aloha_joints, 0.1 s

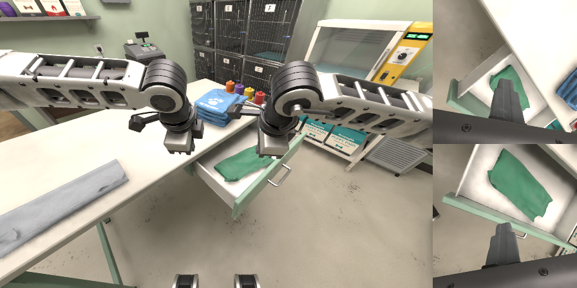R joints 85 39 -76 125 -108 100 -3, 405 -122 961, 34 -3 -94, 94 -9 34, 0. L joints 103 32 -96 119 80 -83 -7, 416 72 960, 34 -2 -94, 94 -9 34, 0. Torso joints 366. Base. Head 0 43. Camera 124 0 1244, 73 0 -68, 0 -100 0
[1.795, 0.558, -1.675, 2.080, 1.398, -1.450, -0.121, 0.00, 1.478, 0.685, -1.330, 2.184, -1.882, 1.754, -0.049, 0.00, 0.366, 0.000, 0.000, 0.000, -0.001, 0.750]

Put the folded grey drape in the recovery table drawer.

[1.795, 0.557, -1.675, 2.079, 1.398, -1.450, -0.122, 0.00, 1.477, 0.685, -1.331, 2.182, -1.884, 1.753, -0.051, 0.00, 0.366, -0.049, 0.000, 0.000, 0.000, 0.747]
